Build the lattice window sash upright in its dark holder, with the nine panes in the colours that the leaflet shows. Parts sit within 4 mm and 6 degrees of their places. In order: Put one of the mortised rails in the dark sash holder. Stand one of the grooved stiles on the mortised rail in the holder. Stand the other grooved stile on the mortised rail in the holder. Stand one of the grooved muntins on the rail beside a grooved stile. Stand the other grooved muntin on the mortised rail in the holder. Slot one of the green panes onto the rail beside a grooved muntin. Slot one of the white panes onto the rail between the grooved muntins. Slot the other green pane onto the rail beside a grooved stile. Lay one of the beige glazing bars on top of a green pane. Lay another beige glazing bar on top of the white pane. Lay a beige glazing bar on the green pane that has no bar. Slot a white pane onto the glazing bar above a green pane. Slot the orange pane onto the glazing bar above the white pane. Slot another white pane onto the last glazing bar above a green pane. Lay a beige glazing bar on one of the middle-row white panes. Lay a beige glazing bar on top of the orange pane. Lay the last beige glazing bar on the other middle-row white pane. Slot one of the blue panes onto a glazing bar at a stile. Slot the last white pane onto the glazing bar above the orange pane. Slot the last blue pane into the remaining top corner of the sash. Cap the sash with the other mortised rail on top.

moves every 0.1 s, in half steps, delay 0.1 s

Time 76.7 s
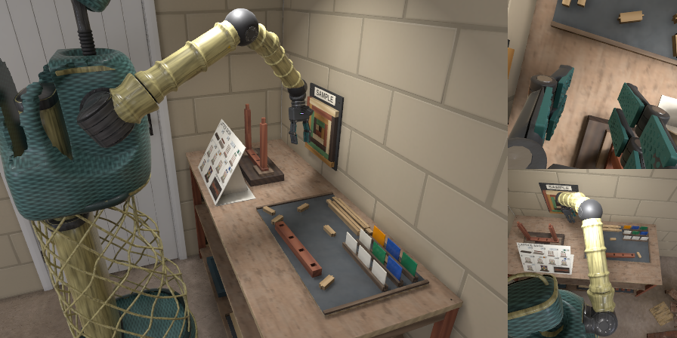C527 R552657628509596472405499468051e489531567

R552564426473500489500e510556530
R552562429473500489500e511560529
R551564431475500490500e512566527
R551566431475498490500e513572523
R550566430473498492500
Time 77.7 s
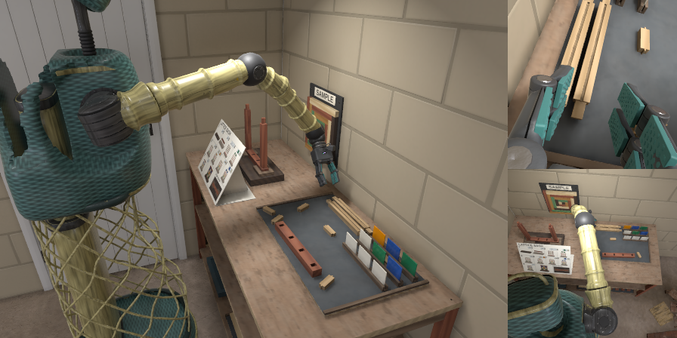C527 R578691592521572434405499469051e495569577

R504520495e504522498
hold
hold
hold
R501506493503500492488
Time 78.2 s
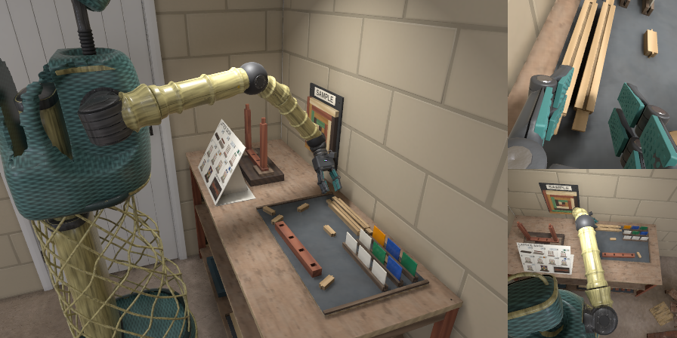C527 R579695591523571433405500468051e496572577

R499514484505500484500
R497520478507500475500
R497526475512500469500
R498528473510500470500
R497526478510500475500
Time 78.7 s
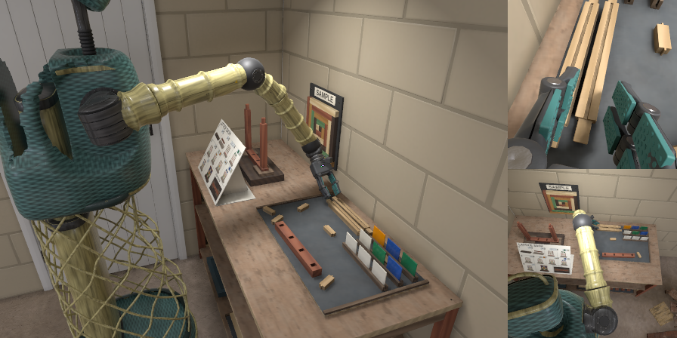C527 R579700586537569438407522469039e491568582

R498524486505500484500
R498518496
R500514500
R500510500
R497506498e502504497
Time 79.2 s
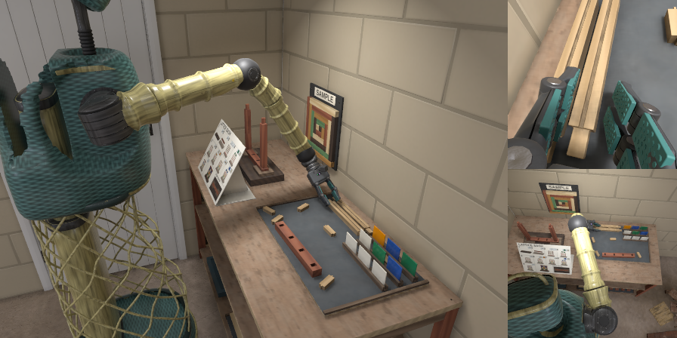C527 R579705583544567440410532470039e490570585

R494502498e502496494
R490504497
R490504497498500506500
R494500498495500516500
R498500499493500525500
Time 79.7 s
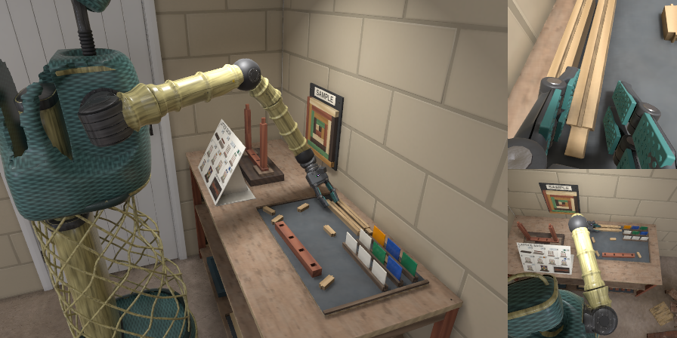C527 R577706583542568439409529469039e491570583

R503506500490500530500
R504510501490500530500
R504510501493500525500
R503506500494500518500
hold
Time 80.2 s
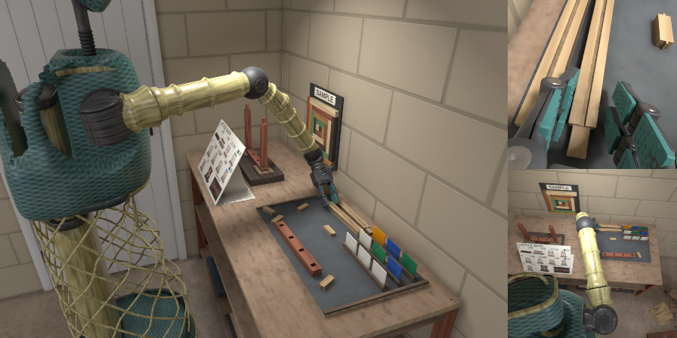C527 R578708583523571433405501468039e497578575

hold
R500500500500500500500
hold
R500500500500500500462
hold
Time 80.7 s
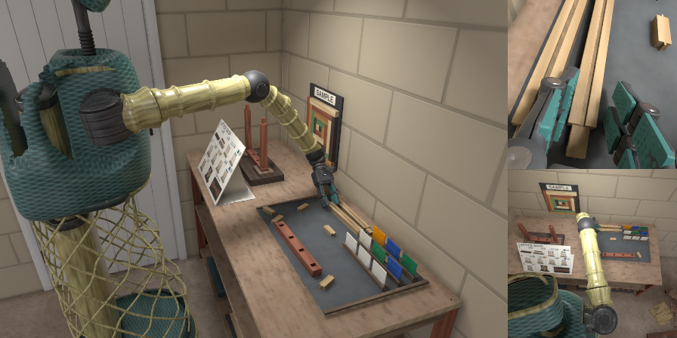C527 R578708583523571433405500468038e497579575

hold
hold
hold
hold
R500480500
R500458500e501460493
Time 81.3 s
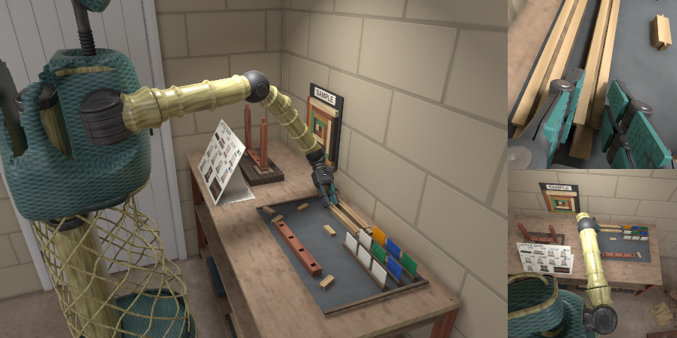C527 R578707583523571433405500468027e497577575

R492434504502502501500e498438493
R481420505503502502500e491418495
R466414511506500502500e485400493
R451414515509500502500e479392491
R438416518512500504500e474390488
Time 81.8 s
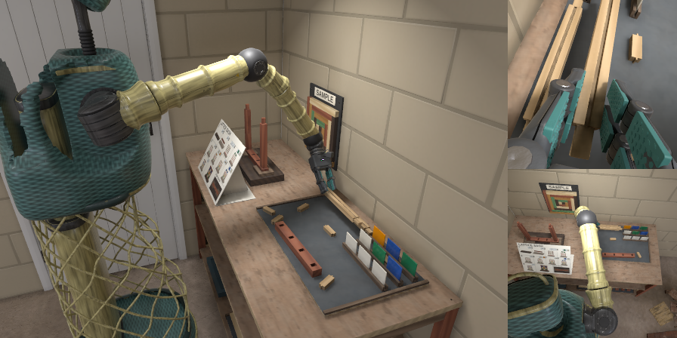C527 R571686585522574437405501468027e494553573

R430418522512502507500e471392482
R429418523514502508500e469396478
R429420523515500507500e467400474
R427420522514500505500e465404467
R427418522514502505500
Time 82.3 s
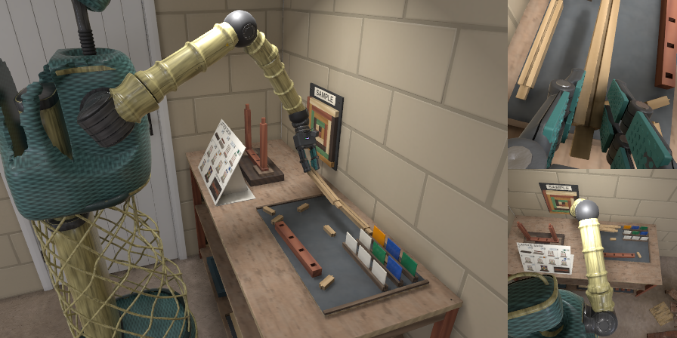C527 R552664590519583448405501467027e484524567

R430418522515502507500
R429418523514500508500e463418456
R427420522512500507500e463424453
R430420522514502505500e463428453
R429420526515502507500e462430451
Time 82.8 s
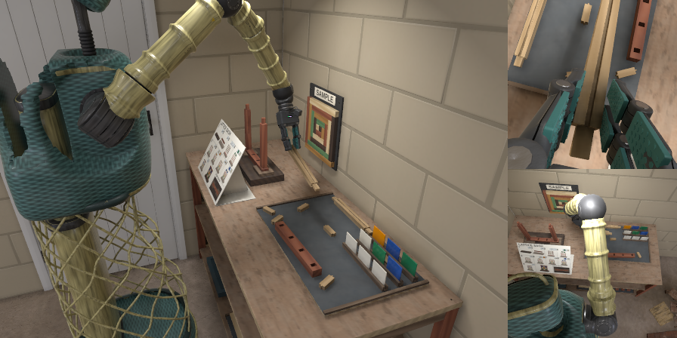C527 R532642596514591460405501468027e473501555

R431422530517500508500e465438447
R432426536518500509500e469446445
R434426543519500508500e473454444
R436430549521500509500
R439432556523500510500
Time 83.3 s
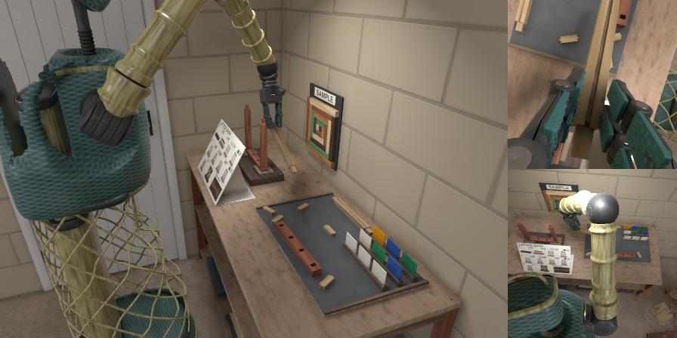C527 R514621607508597477405501468027e464486541

R441434563525500510500e492476448
R442438569528500509500e500484447
R444438573530500510500
R445438574530500513500
R447444575529500512500e511500463
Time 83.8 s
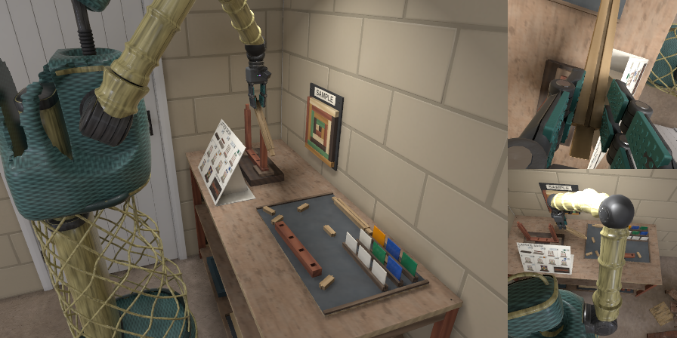C527 R498604625499600503405500468027e462481529

R450452578530500510500e516506472
R460464578530500510500e522514482
R468480577528500509500e531522493
R478498577528500509500
R487512579527500511500
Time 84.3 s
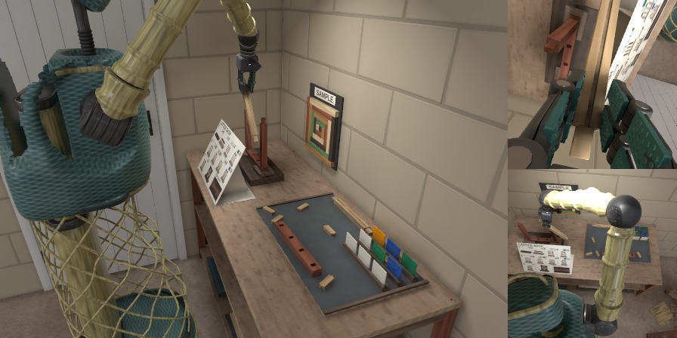C527 R487596646491595528405500468027e468485526

R497530579525500510500
R506546581524500508500
R514560579524500508500e567576534
R520570579524500508500e571588532
R526574578524500506500e569594536
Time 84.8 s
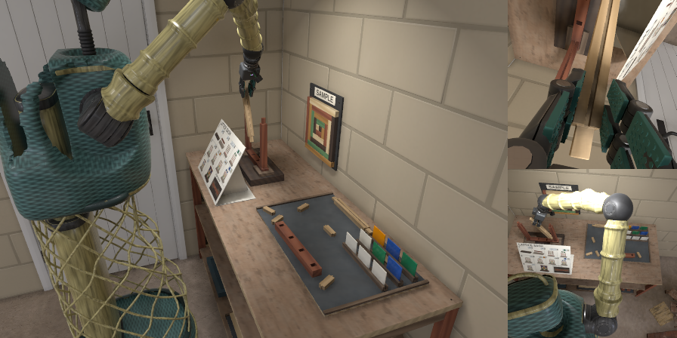C527 R489609668483586548406499467027e484503535

R524574577524500506500
R521572577522500507500
R521574574522502507500
R517572563519502505500
R513568548515502504500
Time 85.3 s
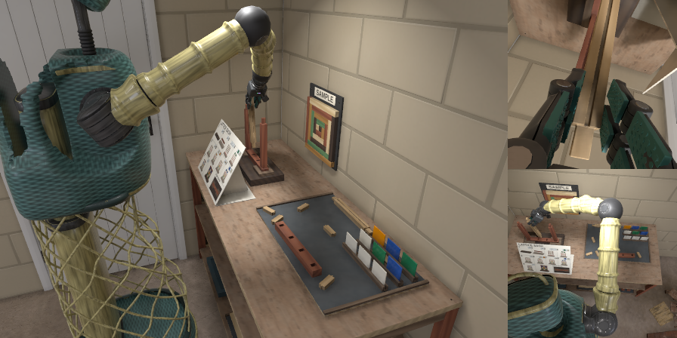C527 R495630688478574563406500467027e499530545

R508552529510502503500e527572514
R505536514506500502500
R502518504
hold
hold
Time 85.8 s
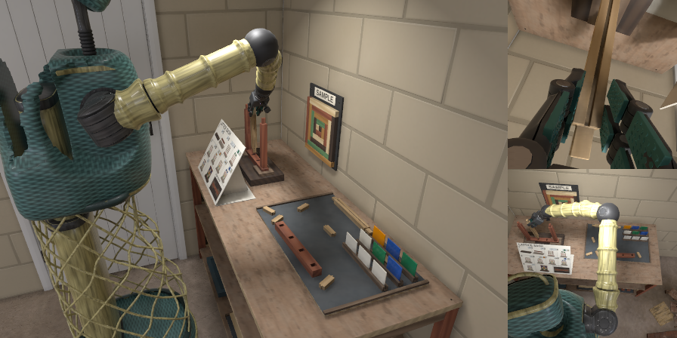C527 R496638692477571567406500467027e503541547

hold
R500504500499500502500
R500510500
R499516502500500503500
R499520502500500503500
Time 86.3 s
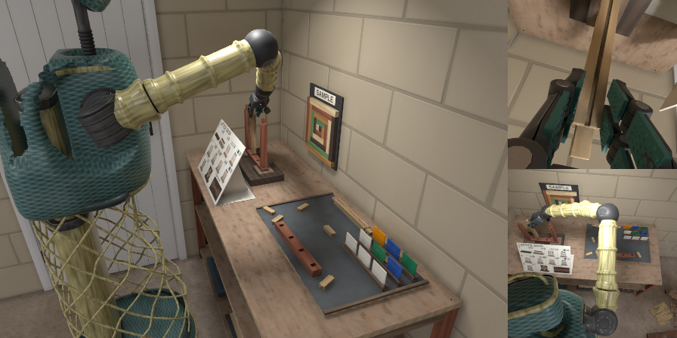C527 R496641692475571566406498467027e504543547

R500516500
R500510500
hold
hold
hold
R500508500
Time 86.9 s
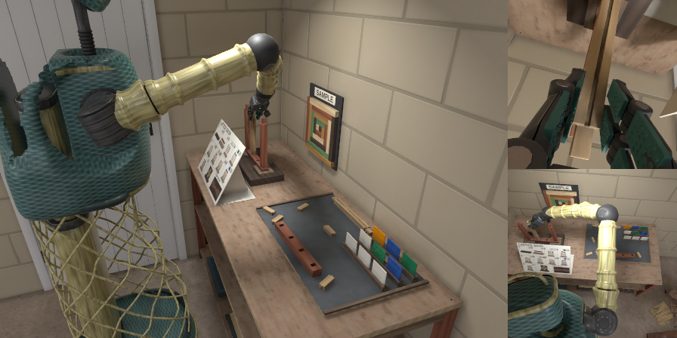C527 R496643692475571566406498467027e504545548

R500516500
R500520500
R500522500500498500500
R498516499
R498508499
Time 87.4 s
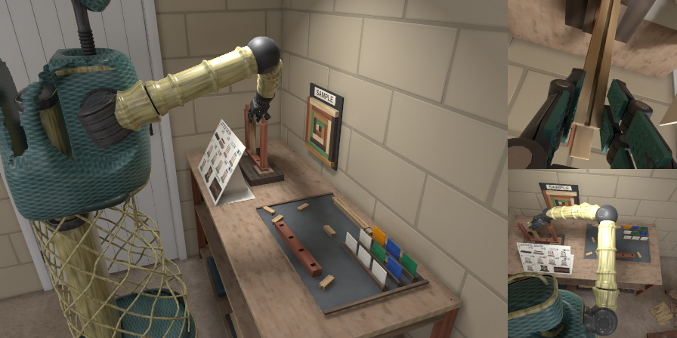C527 R496648692475571566406498466027e505549548

R498504499
hold
hold
R499504502499500502523
hold
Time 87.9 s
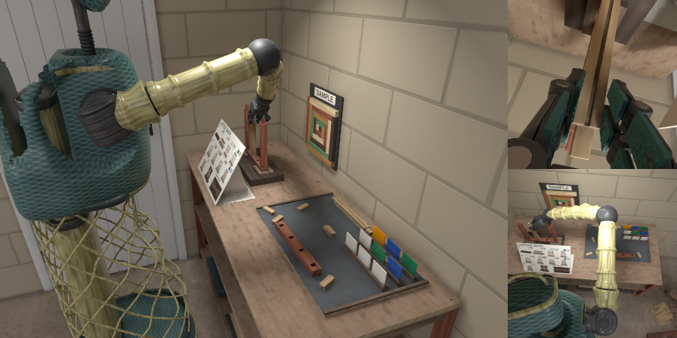C527 R496648692475570566406498466027e505549548

hold
hold
hold
hold
hold
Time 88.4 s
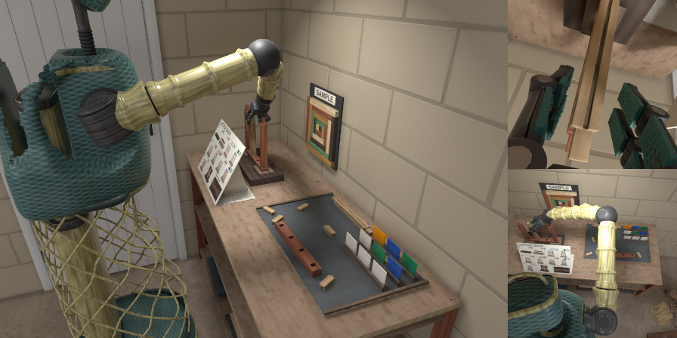C527 R496649692474571566406497466050e505549549

R500500500
hold
hold
hold
hold
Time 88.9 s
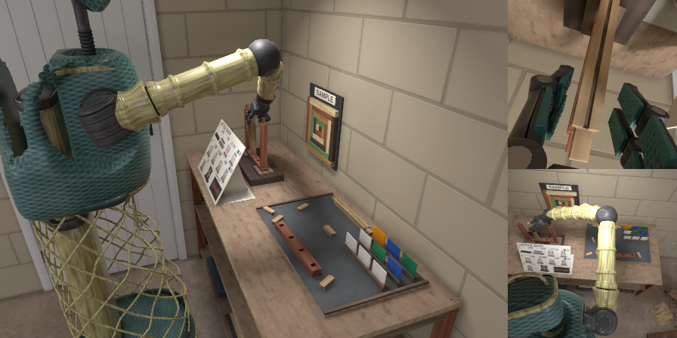C527 R496649692474571566406497466050e505550548

hold
hold
hold
R500476500
R500452500e495472491
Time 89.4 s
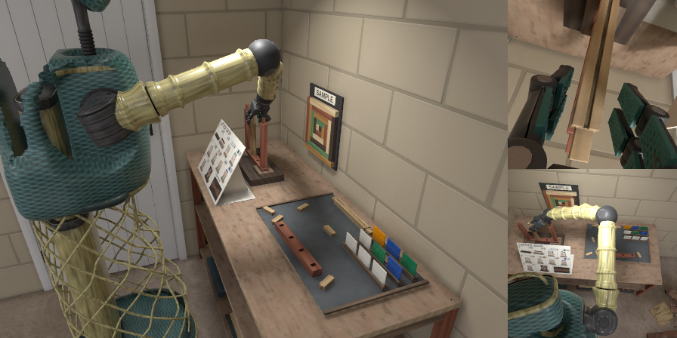C527 R496647692474570566406497466050e505548548

R502426497498500499500e488452486
R507414491495500496500e482438484
R521424476489500494500e477430484
R538446461482500494500
R554470446475500490500
